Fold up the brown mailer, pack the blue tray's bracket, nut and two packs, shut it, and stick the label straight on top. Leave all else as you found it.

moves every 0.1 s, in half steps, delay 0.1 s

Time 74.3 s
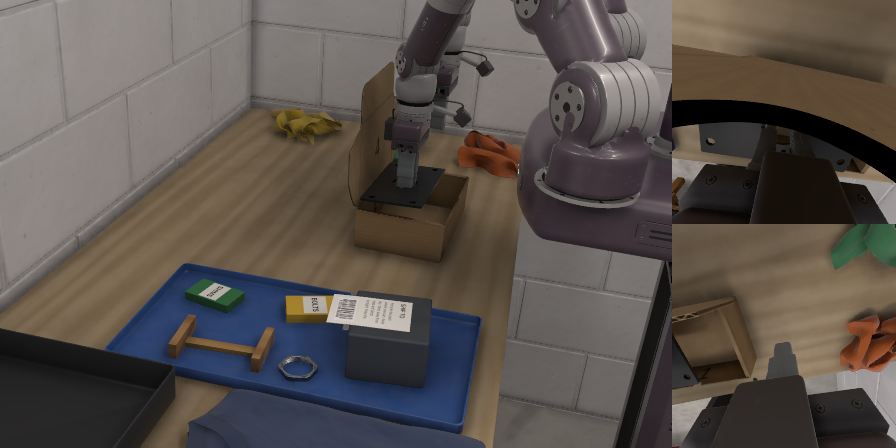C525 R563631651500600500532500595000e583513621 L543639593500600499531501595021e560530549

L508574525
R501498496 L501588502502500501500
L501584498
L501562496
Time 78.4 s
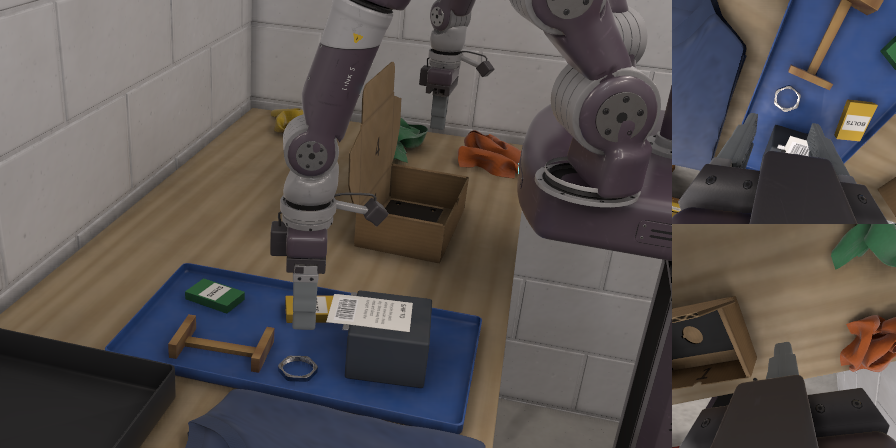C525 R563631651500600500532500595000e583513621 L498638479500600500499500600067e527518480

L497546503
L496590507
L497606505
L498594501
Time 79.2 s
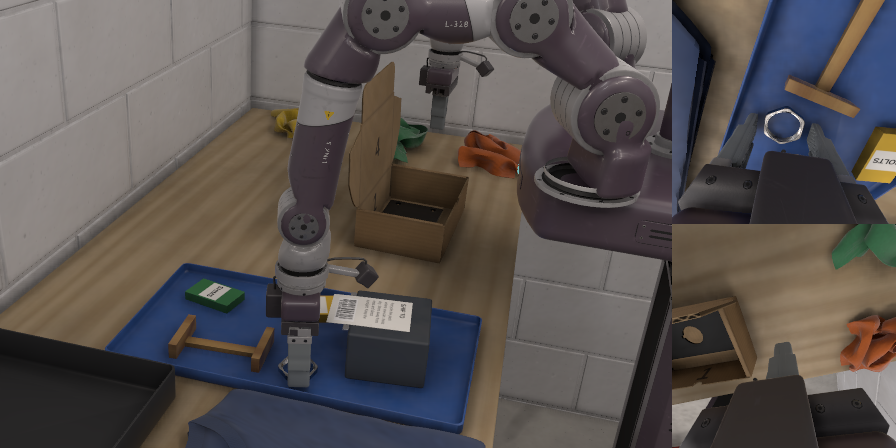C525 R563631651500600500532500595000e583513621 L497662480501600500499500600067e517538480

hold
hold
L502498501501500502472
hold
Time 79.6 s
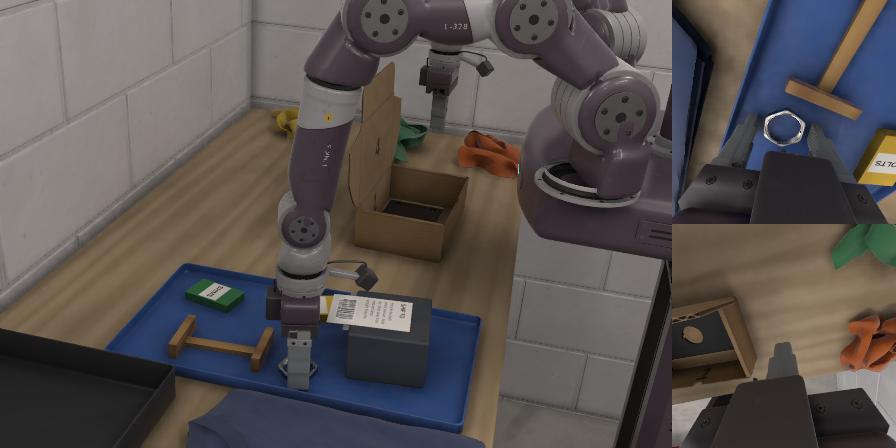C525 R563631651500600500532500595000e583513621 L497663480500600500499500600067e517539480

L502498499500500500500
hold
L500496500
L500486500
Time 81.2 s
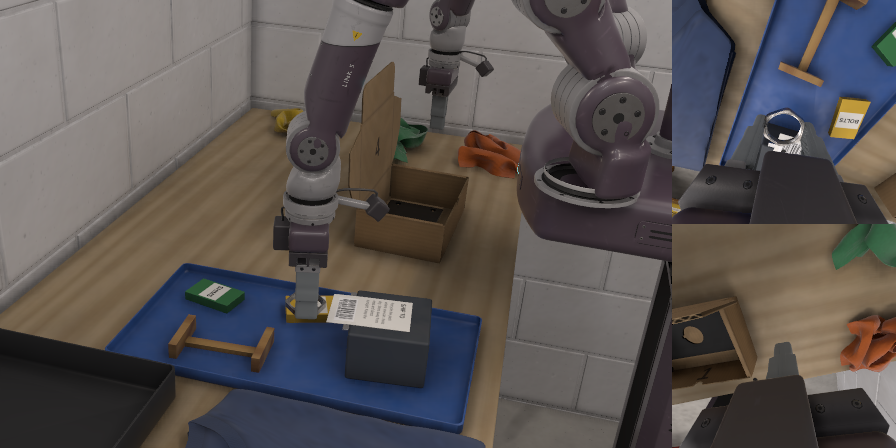C525 R562631651500600500532500595000e583513621 L500638486500600500501500600049e527517483

L576496615500512494500
L574500612499512489500
L574500612499512489500
L574500614498512493500
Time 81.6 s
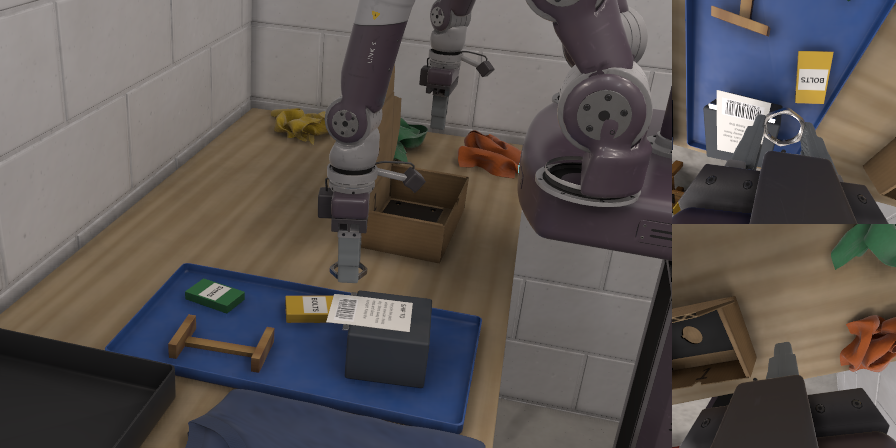C525 R563631651500600500532500595000e583513621 L515638510504600497509503600049e533515501

L571498616500512500500
L568498619503512503500
L564498620507510506500
L557498622507508506500
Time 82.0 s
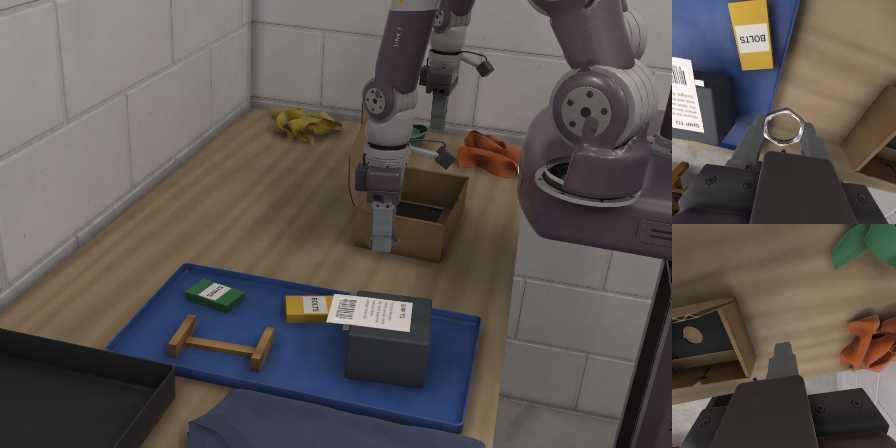C525 R563631651500600500532500595000e583513621 L530638535503600496518504598049e543515519

L550498625509508506500
L545498627508508502500
L545498629504508499500
L543496631502508499500
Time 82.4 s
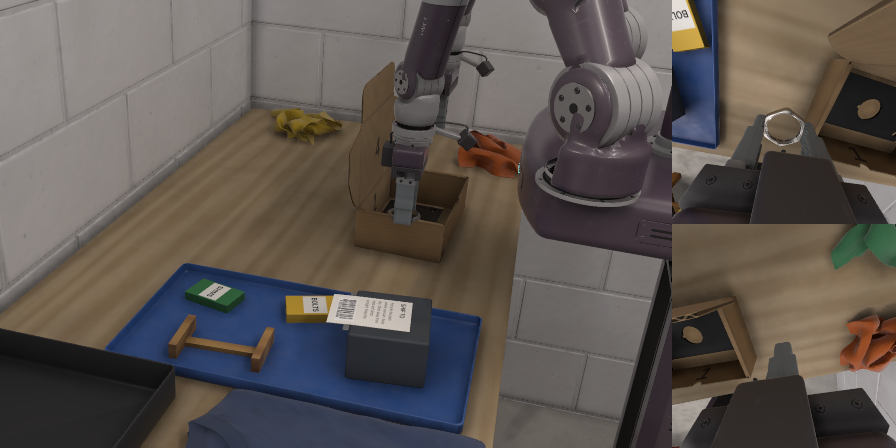C525 R563631651500600500532500595000e583513621 L540638561499600499523501597049e554517533

L543496629502508501500
L543498629502508501500
L543504623502508499500
L531534595504506499500
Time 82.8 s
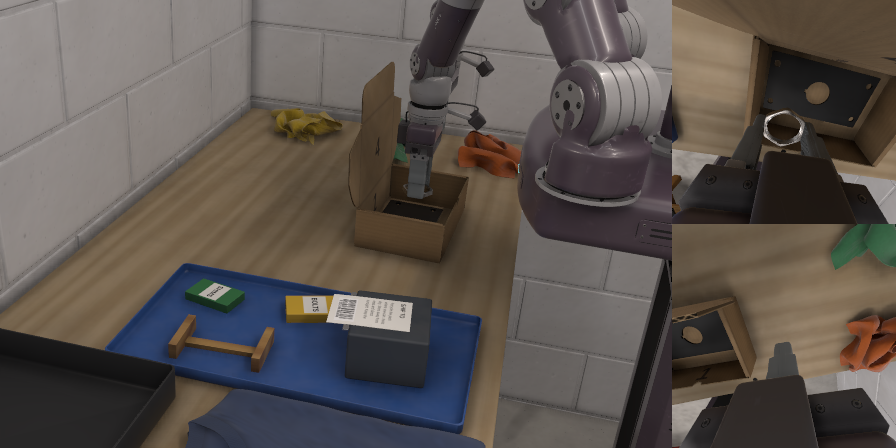C525 R563631651500600500532500595000e583513621 L549637588499600499529502596049e563525546

L520570559
L510596525
L504600507502502501500
L501574498
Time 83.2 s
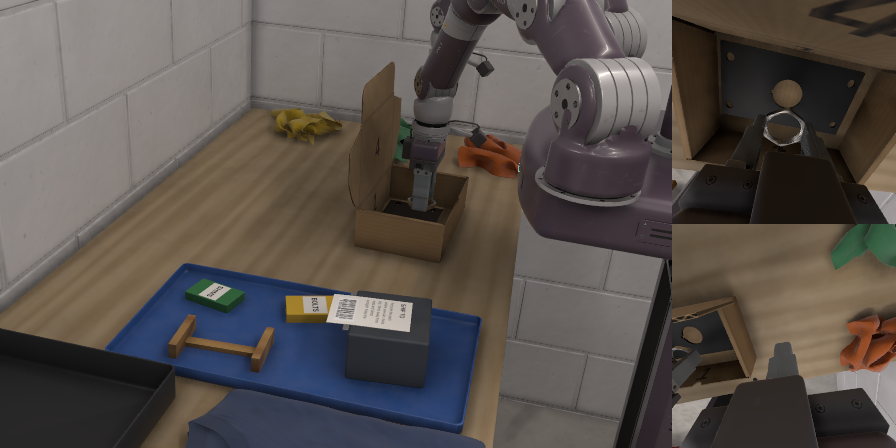C525 R563631651500600500532500595000e583513621 L553653599500600499531501595049e565540555

L501544496
L501520498
L501508498502500501513
hold
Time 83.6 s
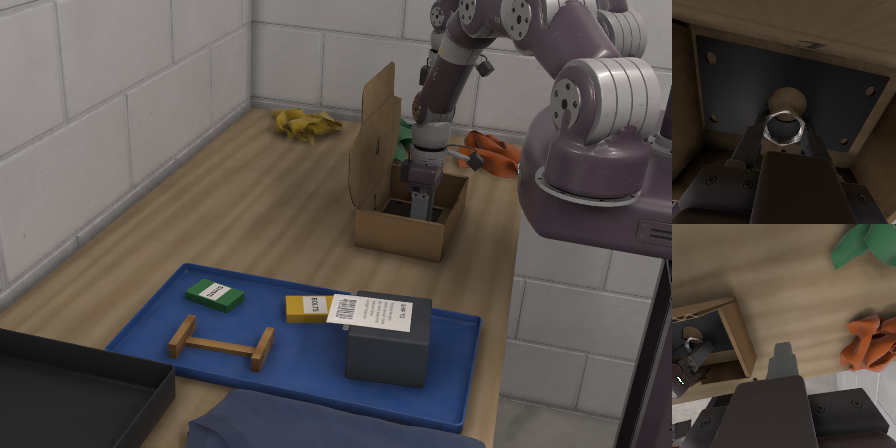C525 R563631651500600500532500595000e583513621 L553661599500600500531500595049e565550557

hold
hold
L501490498
L501450498
L501408496
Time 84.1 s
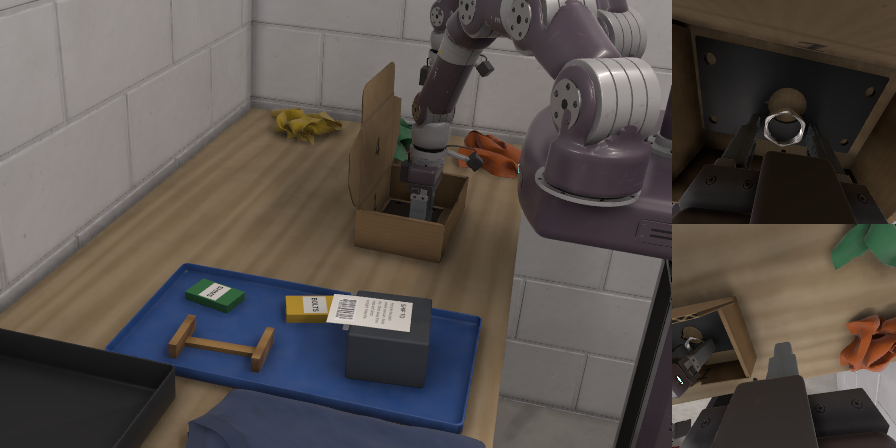C525 R563631651500600500532500595000e583513621 L553661599500600500531500595062e565549557

L496388484
L488394466498500499504
L473432427498502499500
L460472391498504499500
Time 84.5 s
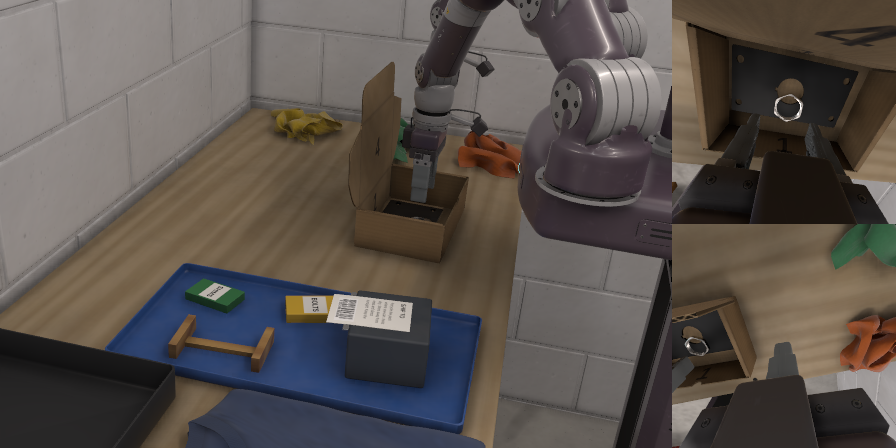C525 R563631651500600500532500595000e583513621 L551641596499600501531499595066e565532551

L453494370498506499500
L452498368
L452498368498504499500
L454498368498504499500
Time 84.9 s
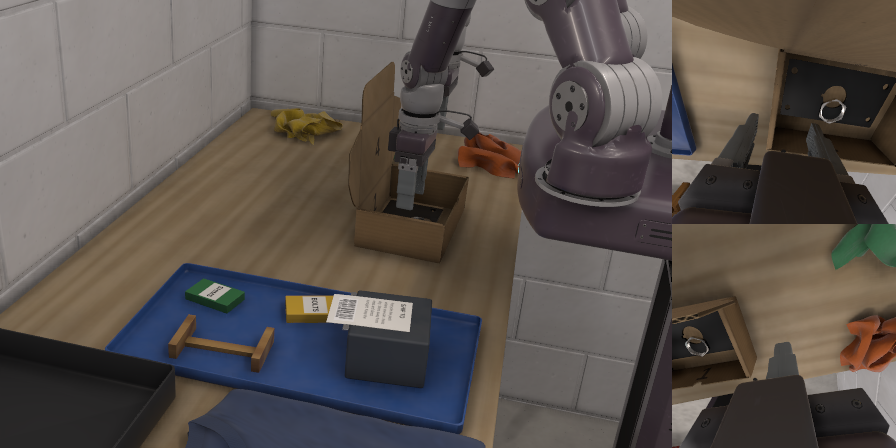C525 R563631651500600500532500595000e583513621 L542638572500600501534499594066e558521540

L449498369498506499500
L439498375
L421500389498506501500
L404500407498506501500
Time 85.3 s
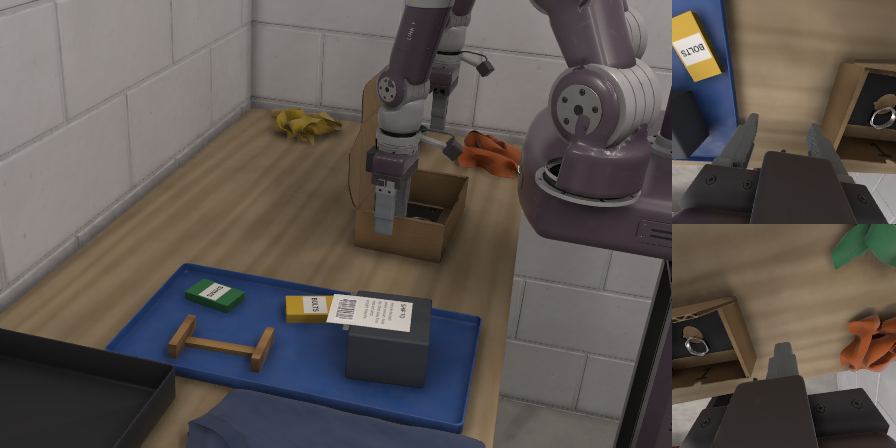C525 R563631651500600500532500595000e583513621 L530638547500600501538499593066e548516526

L387500434498506501500
L371500454499504502500
L364500467499504502500
L364500473498504501500
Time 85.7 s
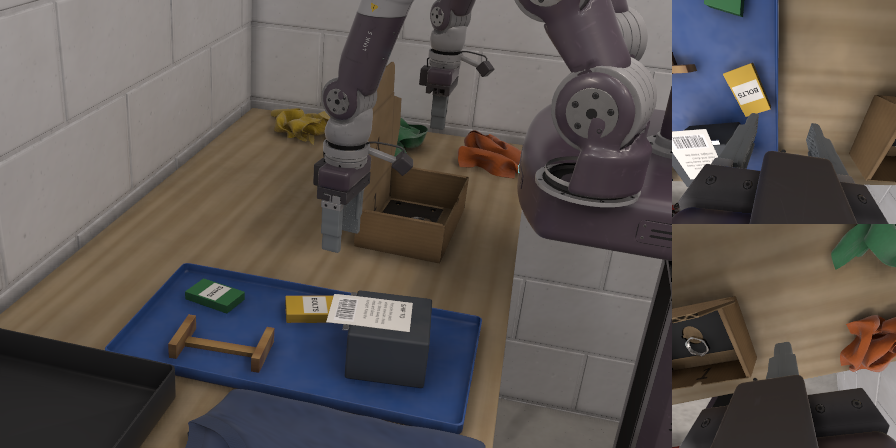C525 R563631651500600500532500595000e583513621 L508638532500600501541499591066e535519515

L364500475498506501500
L364500475499506502500
L364500475499504502500
L372500475499504502500
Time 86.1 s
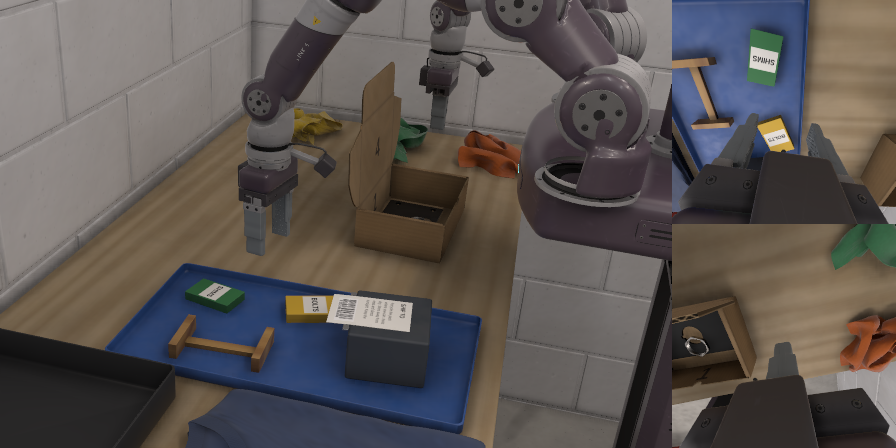C525 R563631651500600500532500595000e583513621 L480638527501600500545499589066e522529509

L418500483
hold
hold
hold
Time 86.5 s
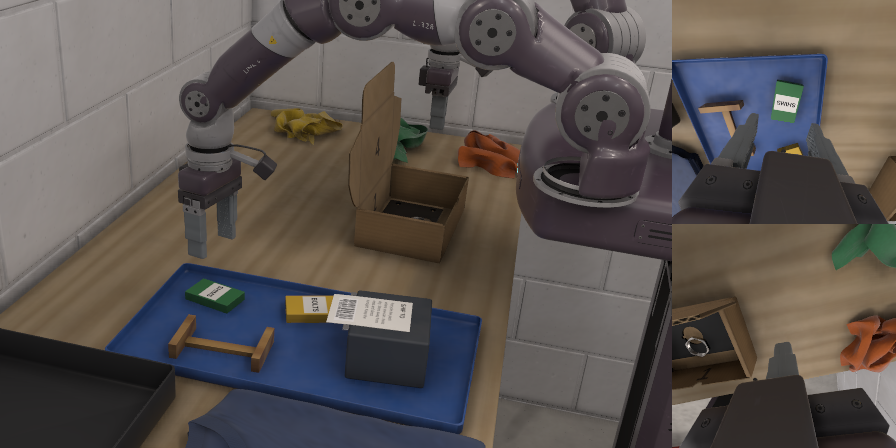C525 R562631651500600500532500595000e584513621 L462638524501600500546500589066e515540506

hold
L502544501
L503588503
L505604503
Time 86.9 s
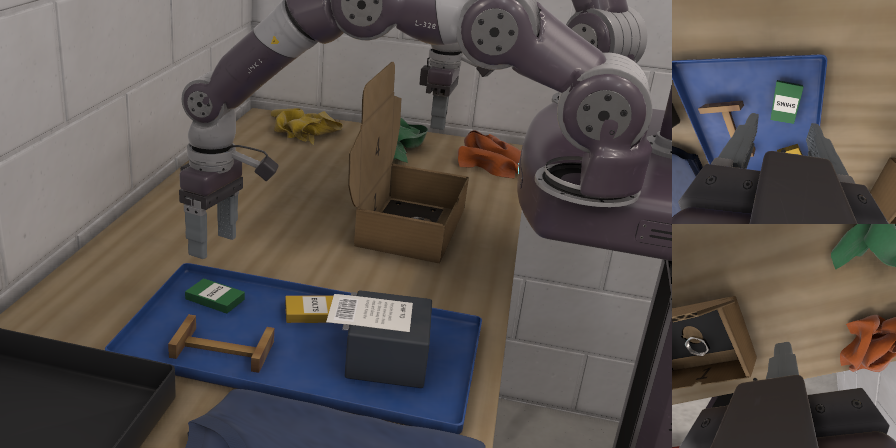C525 R563631651500600500532500595000e583513621 L462641525500600500546500589066e515542507

L504590501
L504564499
L503538497
L501516498
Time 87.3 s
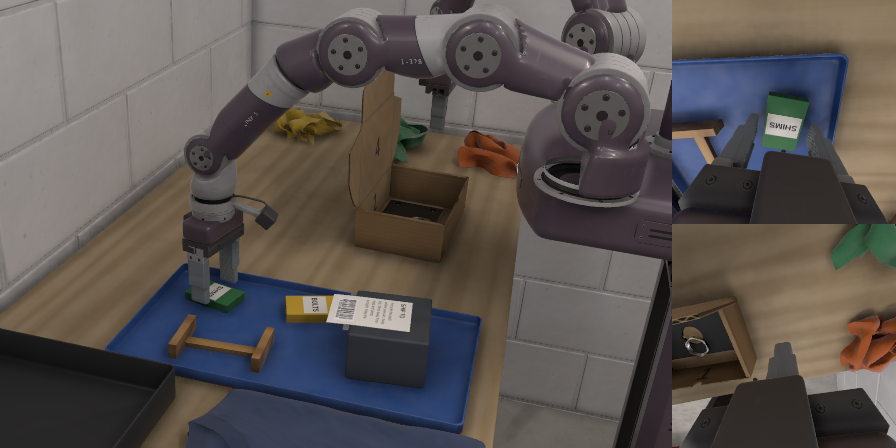C525 R563631651500600500532500595000e584513621 L462660525501600500546500589066e512557508

L501506498
hold
L502500499500500500479
hold
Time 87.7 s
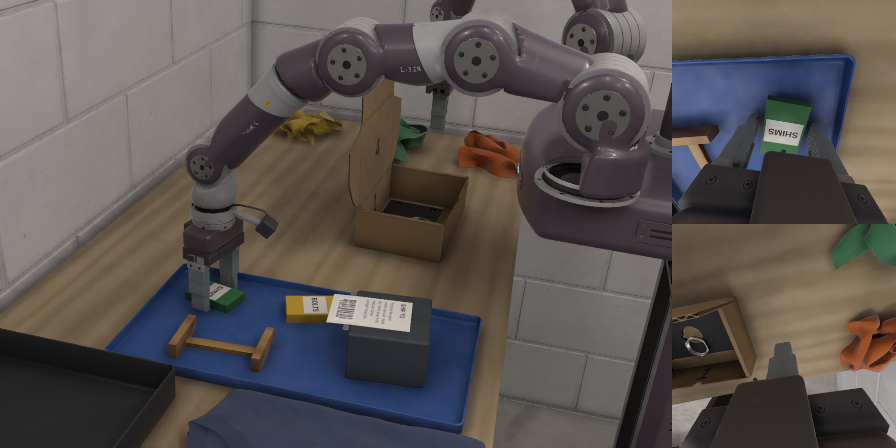C525 R563631651500600500532500595000e584513621 L462662525500600500546500589066e512559508

hold
hold
L501496498
L501486498501500502495
L501470498
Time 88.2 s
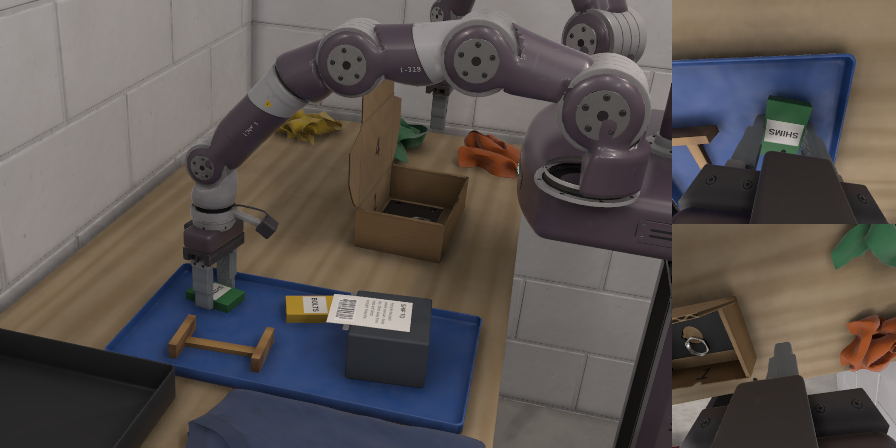C525 R563631651500600500532500595000e584513621 L463662525500600500546500589049e512559508

L502440499500500500500
L502412499
L501396498
L501402498
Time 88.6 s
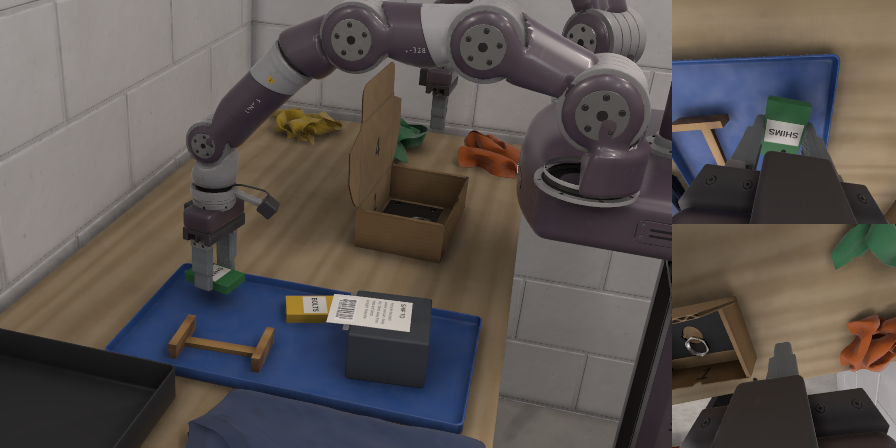C525 R563631651500600500532500595000e584513621 L462651525499600500546500589049e514549508

L501438498
L502476499
hold
L501498498
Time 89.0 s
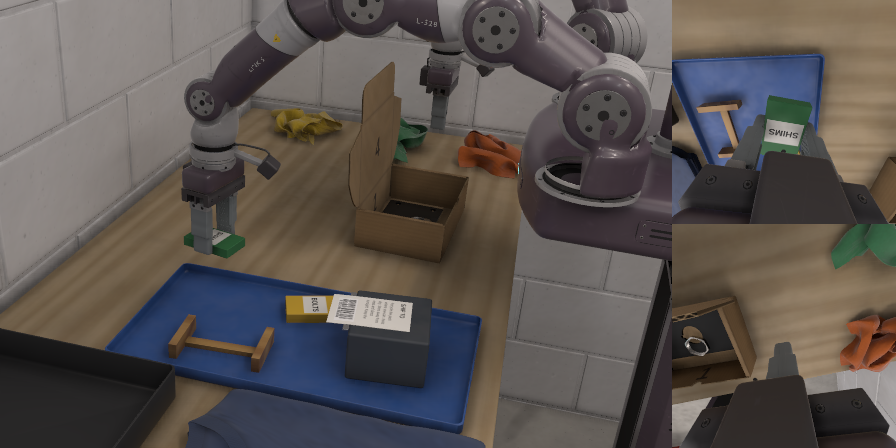C525 R563631651500600500532500595000e584513621 L463638525500600500546500589049e516540507

L511498499
L556496508500498500500
L605496519500496500500
L630496523500494500500
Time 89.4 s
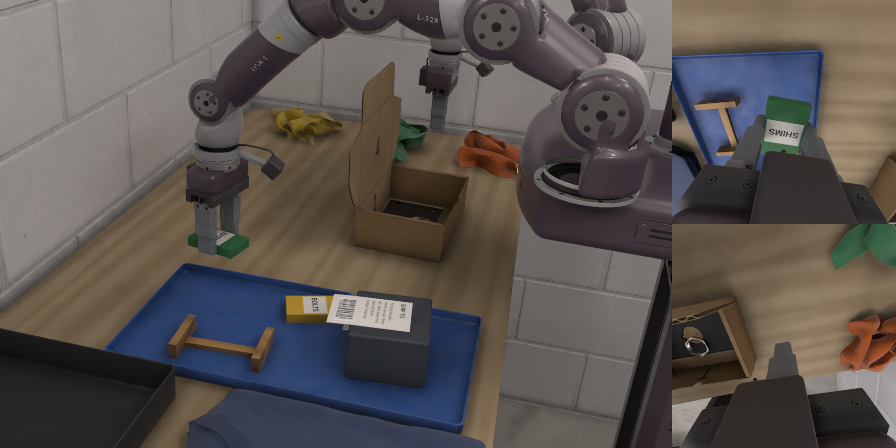C525 R563631651500600500532500595000e584513621 L466638526500600500546500589049e517537508

L637496523501494498500
L635496523501494498500
L635498523501494498500
L636498525501494498500
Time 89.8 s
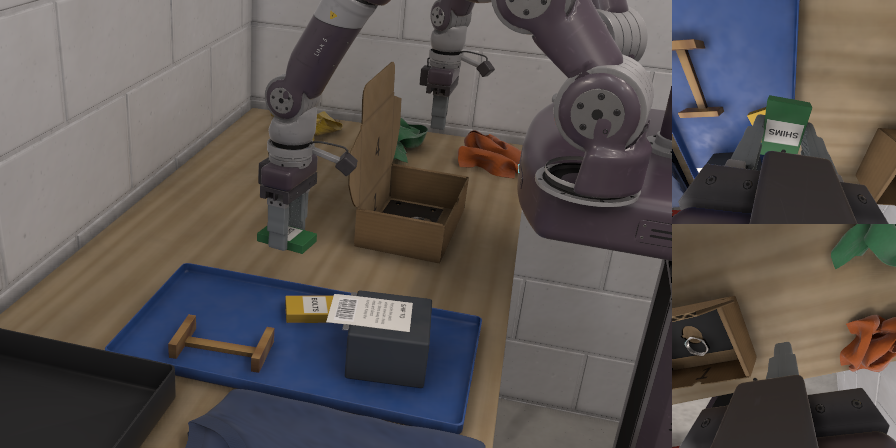C525 R563631651500600500532500595000e583513621 L493638531499600500542501591049e529524513

L633498528501496498500
L625498545501496498500
L613498565501494498500
L590498590
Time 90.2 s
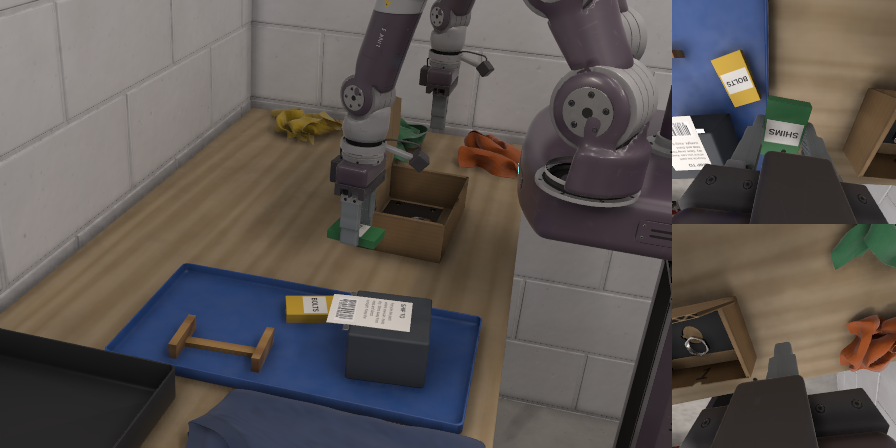C525 R563631651500600500532500595000e583513621 L520638538499600500539501592049e542517520

L568498611501496498500
L551498623
L541498630502496499500
L536498631
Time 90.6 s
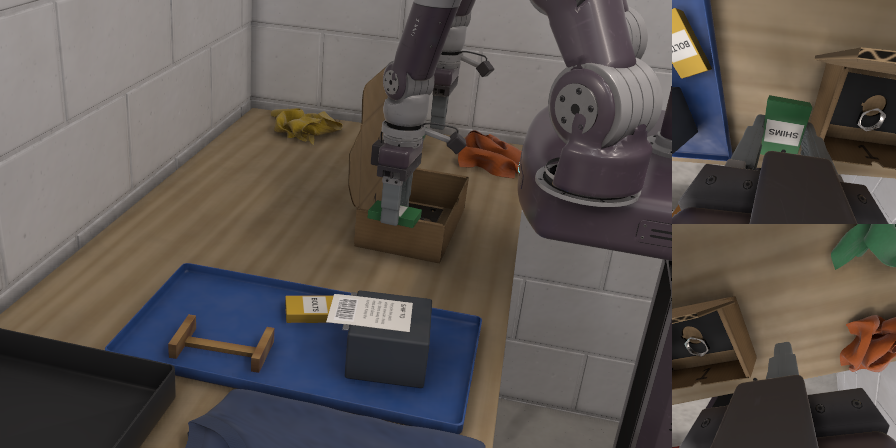C525 R563631651500600500532500595000e583513621 L535638560499600499536502593049e554519533

L536498631502496499500
L536496631
L534496631504496501500
L534498633
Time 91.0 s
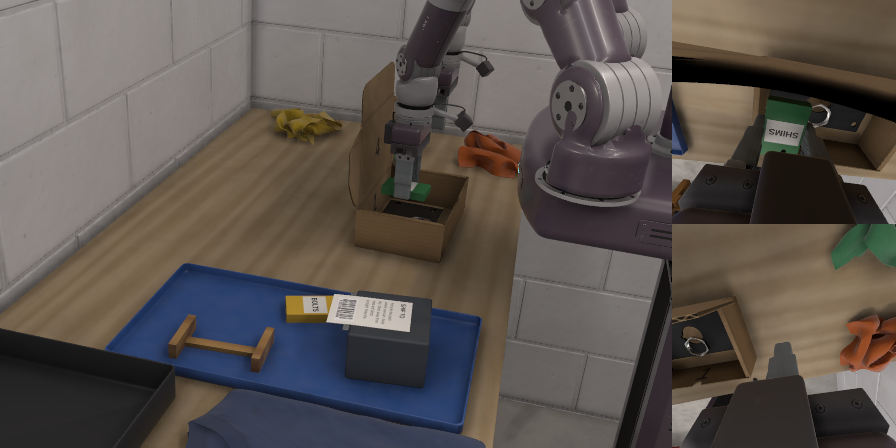C525 R563631651500600500532500595000e583513621 L543637587500600499533501594049e560527546

L534504624502498501500
L528534598502498501500
L519568563
L508594531
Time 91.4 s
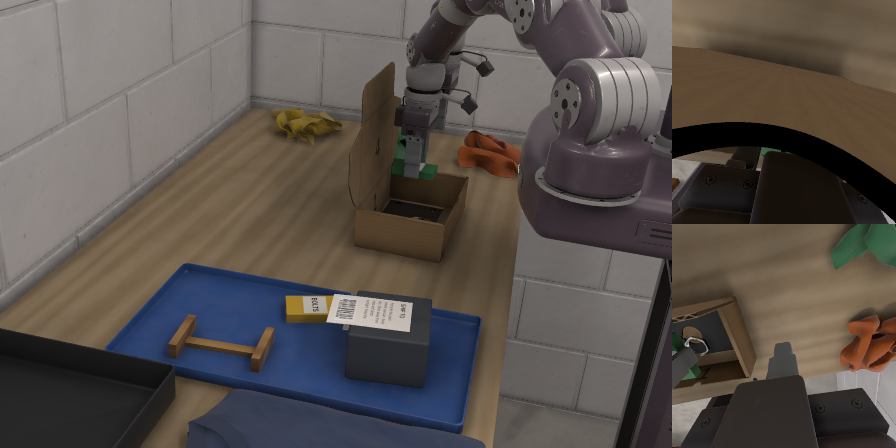C525 R563631651500600500532500595000e583513621 L549640612500600499532502595049e565543557

L504598509
L502576499
L501544498
L501518498
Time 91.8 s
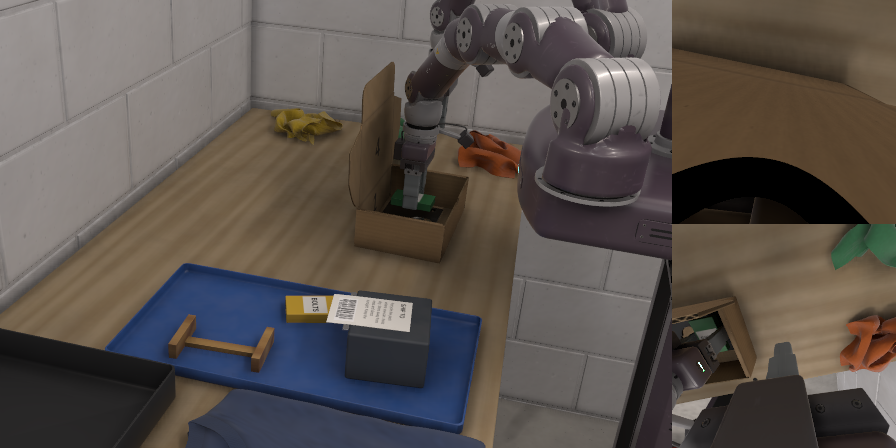C525 R563631651500600500532500595000e583513621 L551658616500600499531501595049e565562560

L501508498500500500511
hold
hold
hold
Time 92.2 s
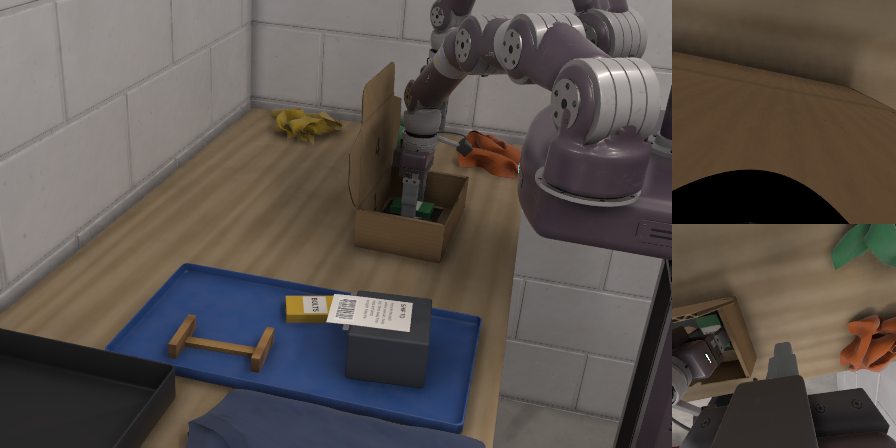C525 R563631651500600500532500595000e583513621 L550661616500600500531501595060e565565560

L501490496
L501452496
L501408496
L498388483500498500500
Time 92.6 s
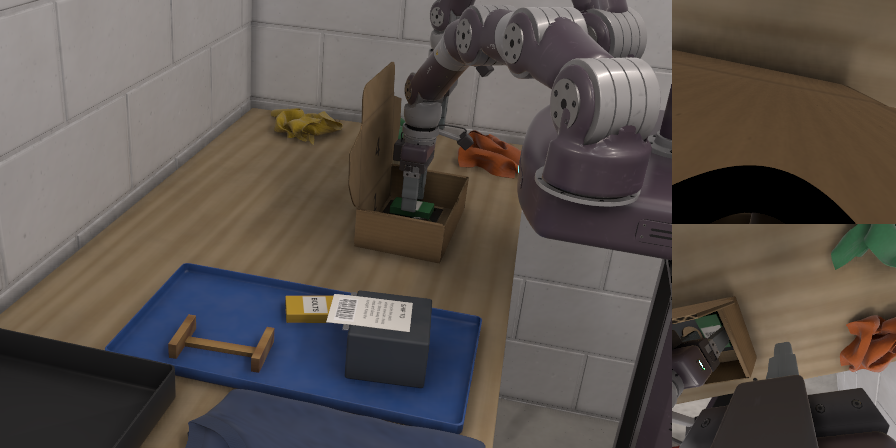C525 R563631651500600500532500595000e583513621 L550655616499600500531500595060e565561560

L494396461500496500500
L484434419500494500500
L474472384498492499504
L469494366498492499500
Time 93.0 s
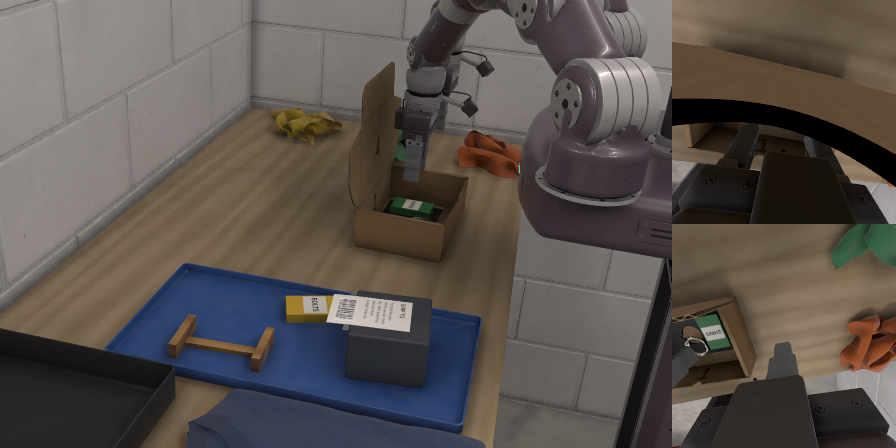C525 R563631651500600500532500595000e583513621 L548638605499600501528499596061e565539555

L468498361498490499500
L470498362498490499500
L471496364498490499507
L472496362498490499500
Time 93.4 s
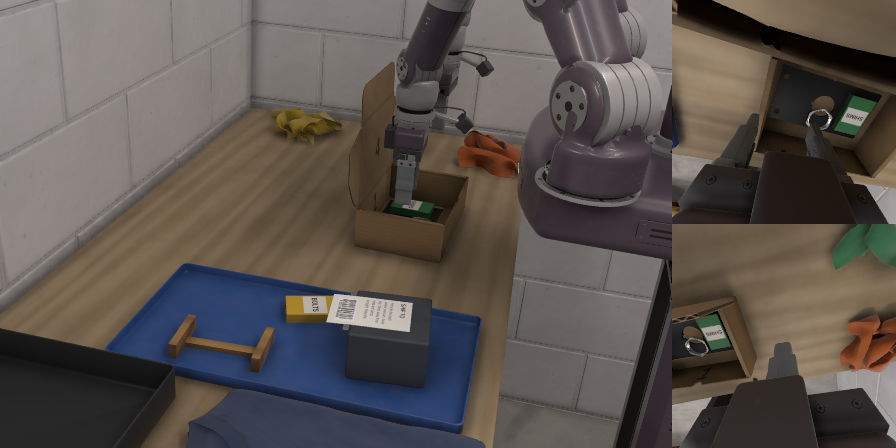C525 R563631651500600500532500595000e583513621 L541638577500600501522499598071e559525543

L470498362498490499500
L465500365496490499500
L458498367495488497500
L445498376497486497500
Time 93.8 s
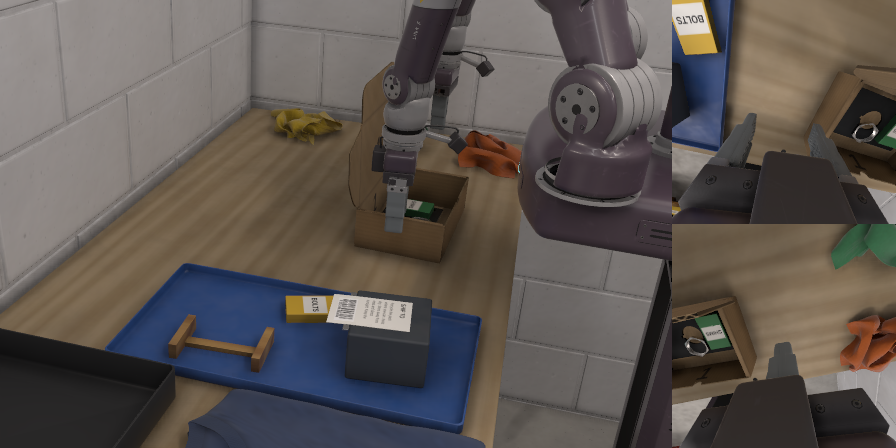C525 R563631651500600500532500595000e583513621 L534638550500600500515500599071e552518529

L426498386498484499500
L408500402499482502500
L394500415499480504500
L388500423499478504500
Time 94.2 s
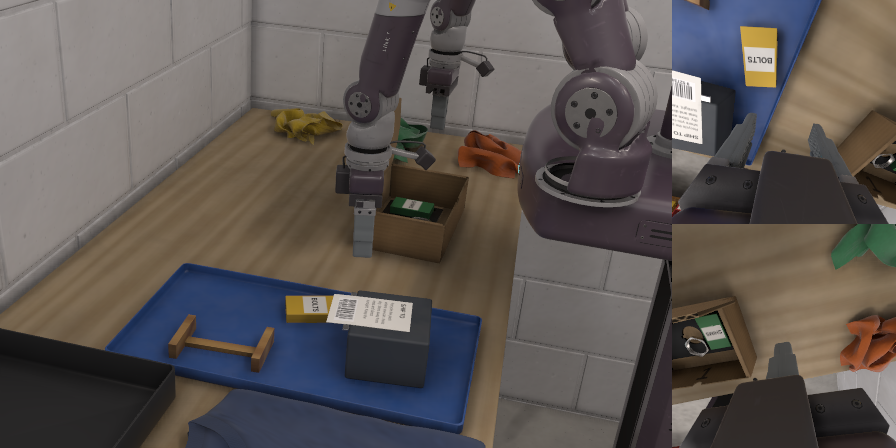C525 R563631651500600500532500595000e583513621 L517638528501600501503499600071e541516515

L390500432497478503500
L429500457498486501500
L472498480
hold
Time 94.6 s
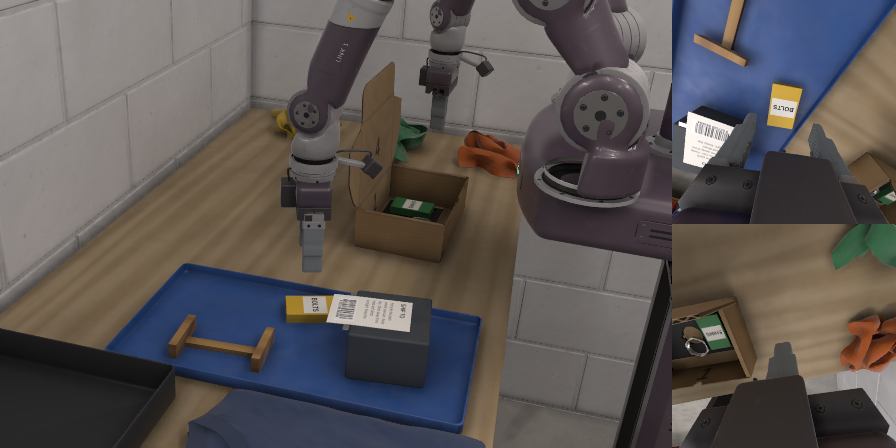C525 R563631651500600500532500595000e583513621 L499638517501600500492500600071e531520505

hold
L502544501
L502588501
L502604501
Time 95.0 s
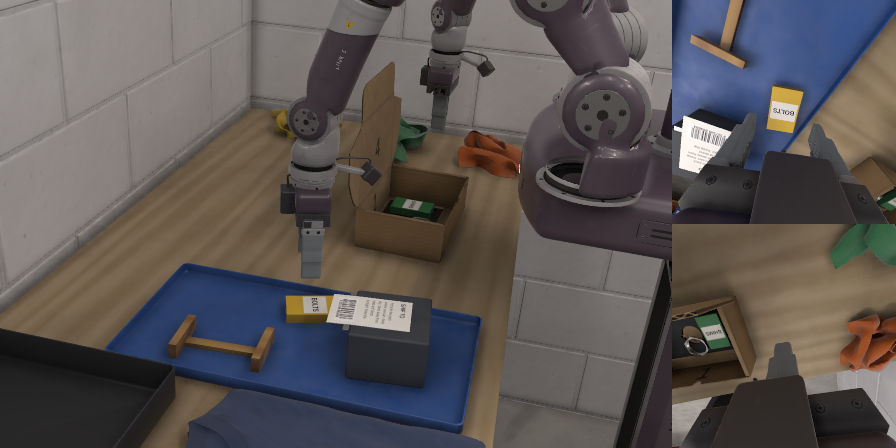C525 R563631651500600500532500595000e583513621 L499644518500600500491500600071e529522505

L502592501
L504564499
L505536497
L503516497
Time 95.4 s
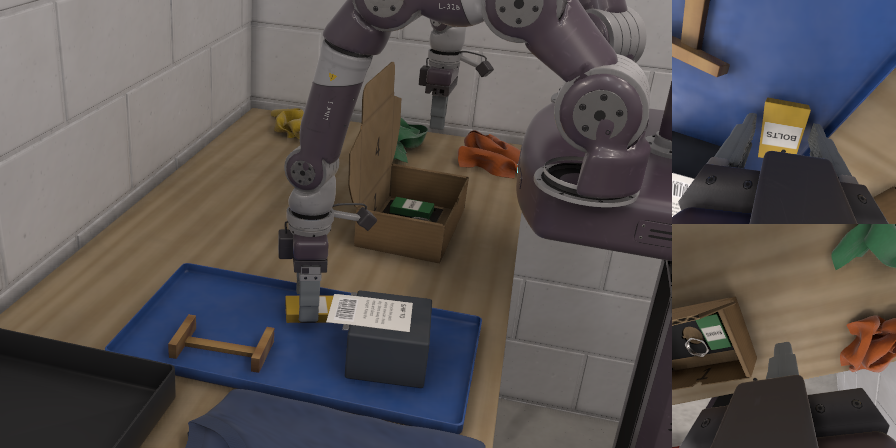C525 R563631651500600500532500595000e583513621 L499660518500600500491500600071e523538508

L501508498
hold
hold
L502498499500500500479
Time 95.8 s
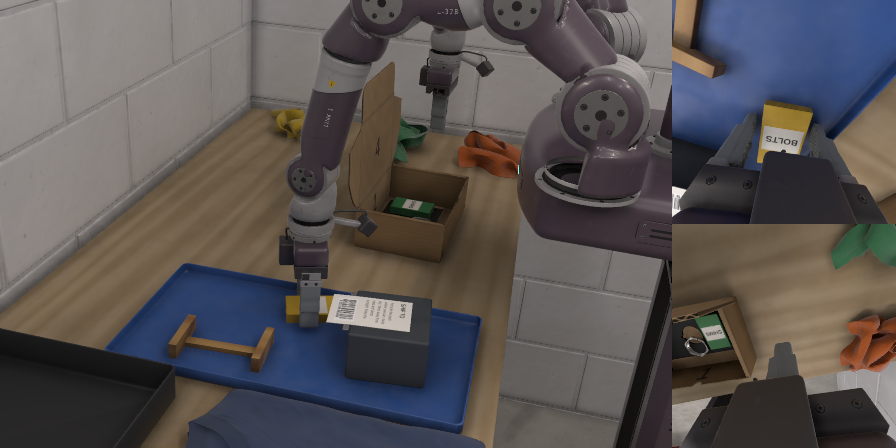C525 R563631651500600500532500595000e583513621 L499662518500600500491500600071e522540508

hold
hold
hold
L501496498
L501486498502500501495
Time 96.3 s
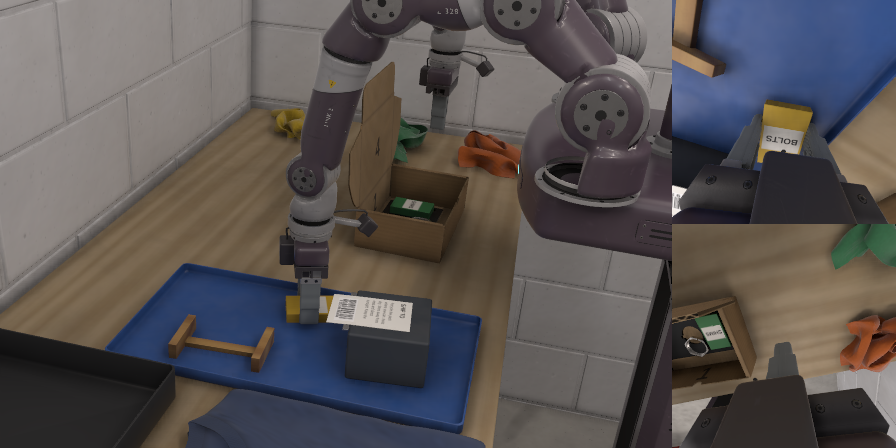C525 R563631651500600500532500595000e583513621 L499662518500600500491500600054e522540508

L501470498
L501440498
L501414498
L501400498498500499500
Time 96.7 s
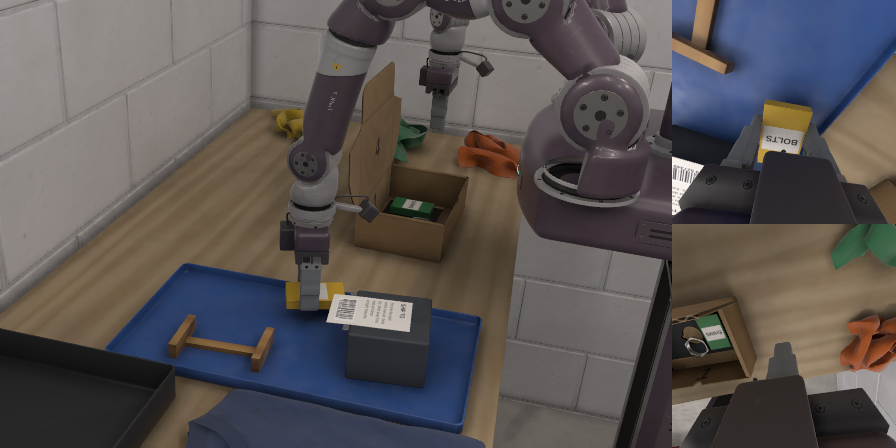C525 R563631651500600500532500595000e583513621 L499653518499600501492499600054e524534507

L502404499
L502436499
hold
hold
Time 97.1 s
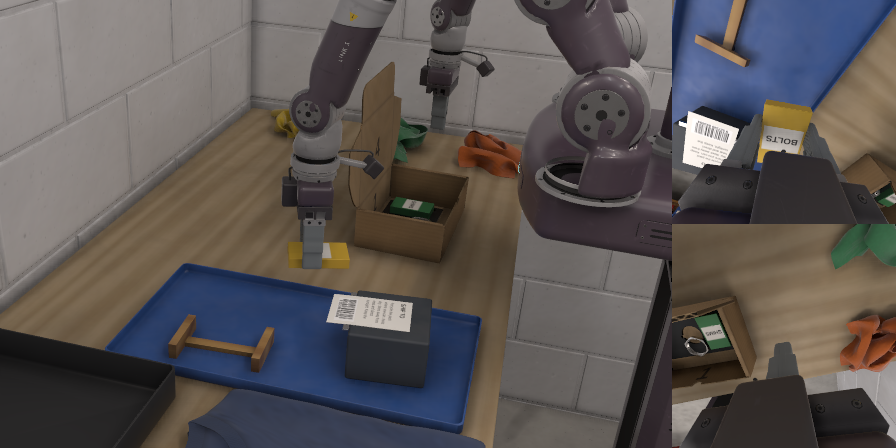C525 R563631651500600500532500595000e583513621 L499638518499600500491500600054e531520505

hold
L544496528500510500500
L589496556500520500500
L611496572501524498500
